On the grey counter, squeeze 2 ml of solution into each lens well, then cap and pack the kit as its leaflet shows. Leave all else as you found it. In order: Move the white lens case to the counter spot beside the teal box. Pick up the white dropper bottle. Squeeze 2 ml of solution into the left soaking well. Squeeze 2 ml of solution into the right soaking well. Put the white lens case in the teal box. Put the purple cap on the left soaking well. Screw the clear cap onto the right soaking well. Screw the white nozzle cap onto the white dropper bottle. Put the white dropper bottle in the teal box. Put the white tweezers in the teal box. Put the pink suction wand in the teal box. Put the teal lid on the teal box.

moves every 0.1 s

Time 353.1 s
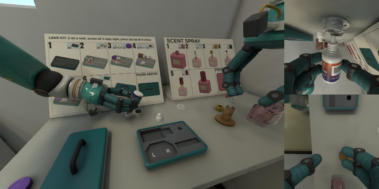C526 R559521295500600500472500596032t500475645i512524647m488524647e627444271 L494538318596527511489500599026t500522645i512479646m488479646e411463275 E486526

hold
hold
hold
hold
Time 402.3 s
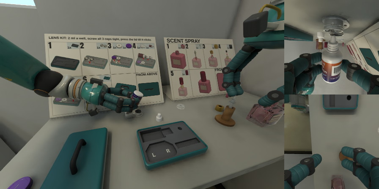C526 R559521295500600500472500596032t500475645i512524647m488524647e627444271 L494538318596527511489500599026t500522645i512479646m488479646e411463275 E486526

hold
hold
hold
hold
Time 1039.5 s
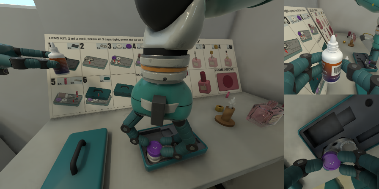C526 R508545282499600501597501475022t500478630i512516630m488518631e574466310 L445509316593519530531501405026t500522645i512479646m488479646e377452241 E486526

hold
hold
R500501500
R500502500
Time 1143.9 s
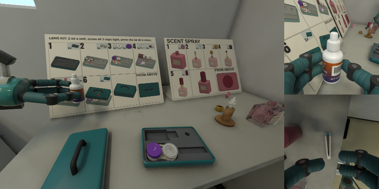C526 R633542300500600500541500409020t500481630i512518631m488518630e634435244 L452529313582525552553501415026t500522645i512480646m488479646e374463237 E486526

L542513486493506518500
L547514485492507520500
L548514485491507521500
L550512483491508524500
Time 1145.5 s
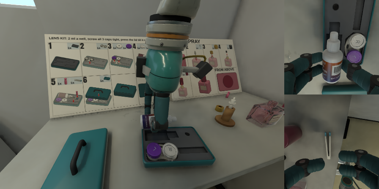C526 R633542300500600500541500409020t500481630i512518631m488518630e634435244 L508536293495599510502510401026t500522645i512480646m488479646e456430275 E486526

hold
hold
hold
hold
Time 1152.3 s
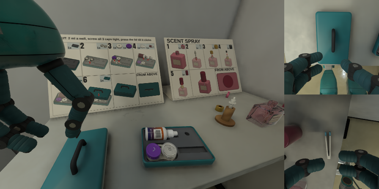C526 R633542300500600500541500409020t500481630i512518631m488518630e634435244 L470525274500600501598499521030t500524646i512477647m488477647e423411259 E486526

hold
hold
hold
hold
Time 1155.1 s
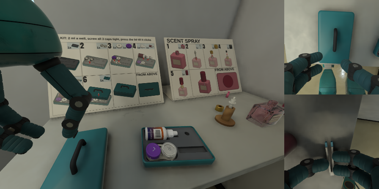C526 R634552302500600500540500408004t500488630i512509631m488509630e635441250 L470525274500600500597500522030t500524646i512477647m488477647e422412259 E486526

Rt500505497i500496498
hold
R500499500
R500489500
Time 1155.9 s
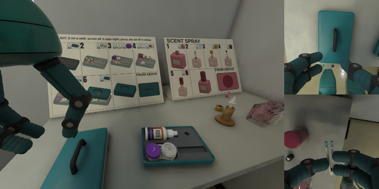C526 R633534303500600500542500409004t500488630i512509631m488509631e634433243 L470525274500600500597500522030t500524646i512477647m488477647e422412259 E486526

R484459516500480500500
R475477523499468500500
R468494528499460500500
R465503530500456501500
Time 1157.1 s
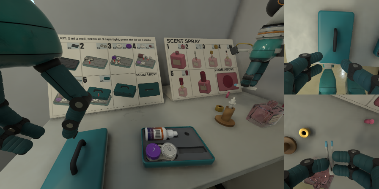C526 R595529329500600500583500556004t500488630i512509631m488509631e632452267 L470525274500600500597500522030t500524646i512477647m488477647e422412259 E486526

R469504509500456500500e489512521
R470506505500456500500 L500501500
R470503504501456500500
R470503501500456500500
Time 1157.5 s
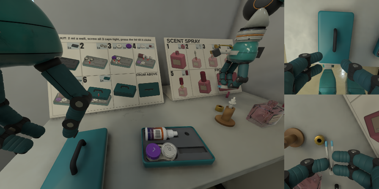C526 R580531332500600500523500597004t500488630i512509631m488509631e628457275 L470525274500600500597500522030t500524646i512477647m488477647e422412259 E486526

R470504499500456500500
R471504497500455501500
R472504495500456501500
R472504492500456500500
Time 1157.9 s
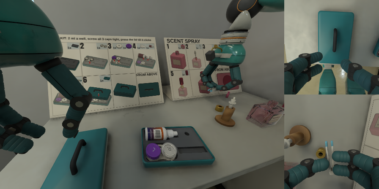C526 R568533331500600500459500591004t500488630i512509631m488509631e624462281 L470525274500600500597500522030t500524646i512477647m488477647e422412259 E486526

R472504490500456500500
R473504488500456500500e490505511
R473504486500456500500e491504510
R473504483500456500500e490505510
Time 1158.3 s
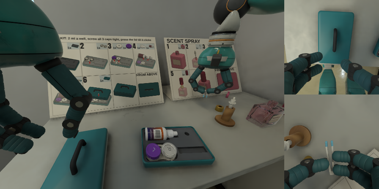C526 R558534326500600501416500554004t500488630i512509631m488509631e619465286 L470525274500600500597500522030t500524646i512477647m488477647e422412259 E486526

R475504481499456500500
R475504478499455501500
R475504477500456501500
R475504474500456500500
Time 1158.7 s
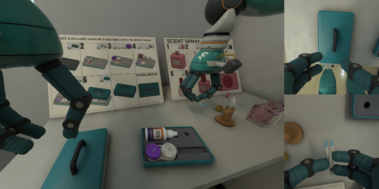C526 R545536316500600500402500483004t500488630i512509631m488509631e615468290 L470525274500600500597500522030t500524646i512477647m488477647e422412259 E486526

R476504472500456500500
R476504470500456501500
R476503467500456501500e485505511
R478503465500457500500
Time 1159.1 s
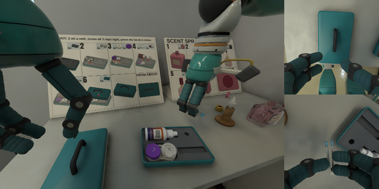C526 R535538303500600501432500426004t500488630i512509631m488509631e610471294 L470525274500600500597500522030t500524646i512477647m488477647e422412259 E486526

R478504463499456500500
R478504462499457500500
R480503463500460501500
R485503470500468501500
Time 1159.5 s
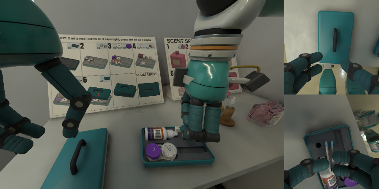C526 R526540287499600500488500401004t500488630i512509631m488509631e600476300 L470525274500600500597500522030t500524646i512477647m488477647e422412259 E486526

R489502479500477500500
R494501488499488500500
hold
R500500500500500500500
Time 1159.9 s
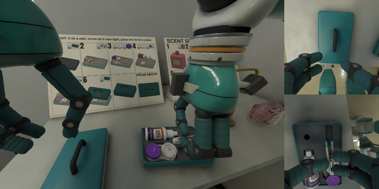C526 R524540283499600500503500400004t500488630i512509631m488509631e596478302 L470525274500600500597500522030t500524646i512477647m488477647e422412259 E486526

hold
R500500500t500506496
hold
hold
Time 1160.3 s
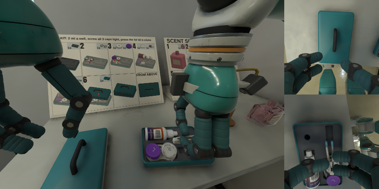C526 R524540283500600500503500400004t500488629i512509631m488509631e596478302 L470525274500600500597500522030t500524646i512477647m488477647e422412259 E486526

hold
hold
R505504501499501500500
R509508501498502501500
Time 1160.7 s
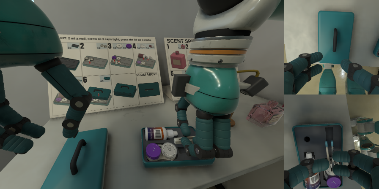C526 R525541283499600499502499400004t500488629i512509631m488509631e597478302 L470525274500600500597500522030t500524646i512477647m488477647e422412259 E486526

R510511501498503501500
R509511501
R506511501
R503509501500501500500
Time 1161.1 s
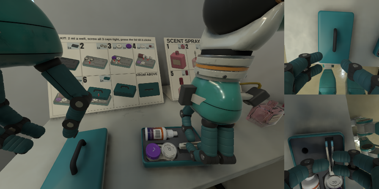C526 R528546283499600498500498400004t500488629i512509631m488509631e602479299 L470525274500600500597500522030t500524646i512477647m488477647e422412259 E486526

R501506500
hold
hold
hold
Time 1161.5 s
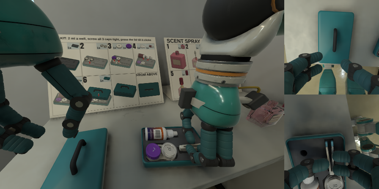C526 R528547283499600498499498400004t500488629i512509631m488509631e602480298 L470525274500600500597500522030t500524646i512477647m488477647e422412259 E486526

hold
hold
hold
hold
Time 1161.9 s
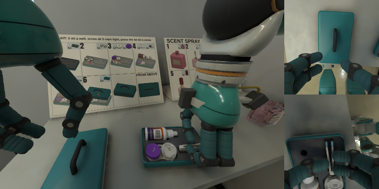C526 R528547283499600498499498400004t500488629i512509631m488509631e602480298 L470525274500600500597500522030t500524646i512477647m488477647e422412259 E486526

R500501501
R500502501
R500503500
R500503500
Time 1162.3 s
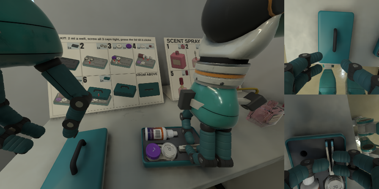C526 R528548284499600498499498400004t500488629i512509631m488509631e602481298 L470525274500600500597500522030t500524646i512477647m488477647e422412259 E486526

R500503500
R500503500
R500503500
R500502500
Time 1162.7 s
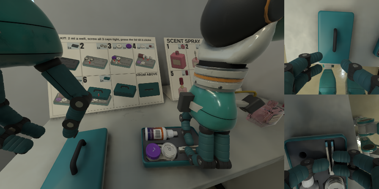C526 R528549284499600498499498400004t500488629i512509631m488509631e602481298 L470525274500600500597500522030t500524646i512477647m488477647e422412259 E486526

R500502500
R500502500
R500500500
hold
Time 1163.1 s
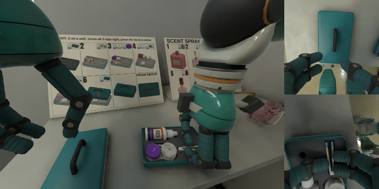C526 R528549284499600498499498400004t500488629i512509631m488509631e602481298 L470525274500600500597500522030t500524646i512477647m488477647e422412259 E486526

hold
hold
hold
hold
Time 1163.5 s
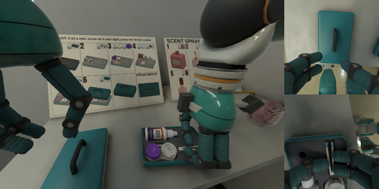C526 R528549284499600498499498400004t500488629i512509631m488509631e602481298 L470525274500600500597500522030t500524646i512477647m488477647e422412259 E486526

Rt500504498i500496498
Rt500501499i500499499m500499499
Rt500499500i500501500m500501500
Rt500498500i500503500m500503500
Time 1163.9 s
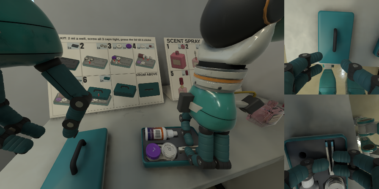C526 R528549284499600498499498400005t500488629i512509631m488509631e602481298 L470525274500600500597500522030t500524646i512477647m488477647e422412259 E486526

Rt500496500i500504500m500504500
Rt500493500i500508500m500509500
hold
Rt500497500
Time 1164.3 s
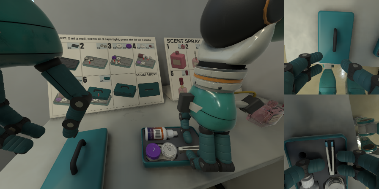C526 R528549284499600498499498400018t500481629i512516631m488517631e602481298 L470525274500600500597500522030t500524646i512477647m488477647e422412259 E486526

Rt500499500m500502500
hold
hold
hold
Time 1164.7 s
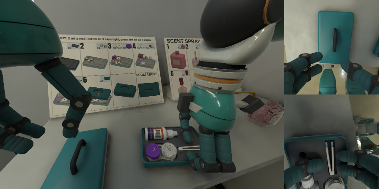C526 R528549284499600498499498400020t500481629i512518631m488518631e602481298 L470525274500600500597500522030t500524646i512477647m488477647e422412259 E486526

hold
hold
hold
R501489501t500499500i500502500m500501500
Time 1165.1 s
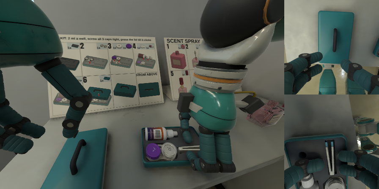C526 R528549284499600498499498400020t500481629i512518631m488518631e602481298 L470525274500600500597500522030t500524646i512477647m488477647e422412259 E486526

R502478505500502500500
R505475520500506500500i500501500
R509479535499510500500
R513488545499513500500
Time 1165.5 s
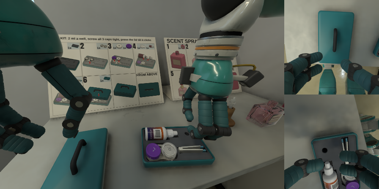C526 R531539294498600497488497401022t500480629i512519631m488519631e606474297 L470525274500600500597500522030t500524646i512477647m488477647e422412259 E486526

R515496550499515500500
R517501550499515500500
R520501549500515499500
R523501548500516499500
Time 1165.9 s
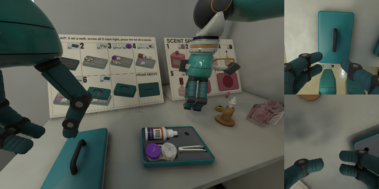C526 R539539315498600496466496406022t500480629i512519631m488519631e610471294 L470525274500600500597500522030t500524646i512477647m488477647e422412259 E486526

R526501546500517500500
R530501544500517500500
R533500542500517500500
R536500538500517500500
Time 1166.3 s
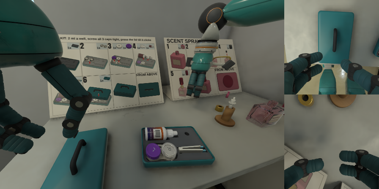C526 R553539333496600496444494417022t500480629i512519631m488519631e613470292 L470525274500600500597500522030t500524646i512477647m488477647e422412259 E486526

R539500535500517500500e506494495
R542500533500517499500
R543500530500517499500
R546501526500516500500
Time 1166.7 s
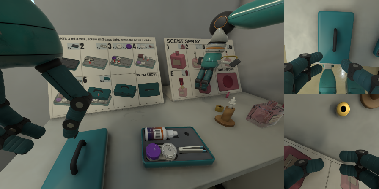C526 R571539347495600496425494434022t500480629i512519631m488519631e616469290 L470525274500600500597500522030t500524646i512477647m488477647e422412259 E486526

R548500523500516500500
R550501520500516500500
R550500517500515500500
R550500515500515499500
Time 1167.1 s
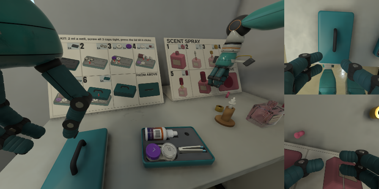C526 R592539355494600496412493453022t500480629i512519631m488519631e618469287 L470525274500600500597500522030t500524646i512477647m488477647e422412259 E486526

R545501513500514499500e502499497
R532506509501510500500
R520509505501506500500
R508507502
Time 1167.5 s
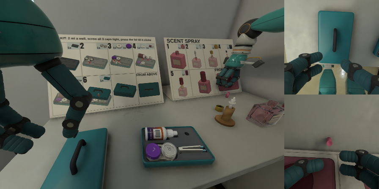C526 R604541358493600497407492465022t500480629i512519631m488519631e619469287 L470525274500600500597500522030t500524646i512477647m488477647e422412259 E486526

R503503501
hold
hold
hold
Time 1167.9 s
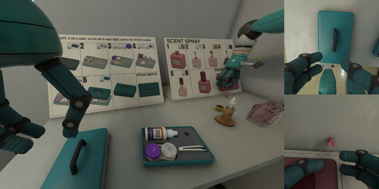C526 R605542358493600497407493465022t500480629i512519631m488519631e619470287 L470525274500600500597500522030t500524646i512477647m488477647e422412259 E486526

hold
R500500500
hold
hold
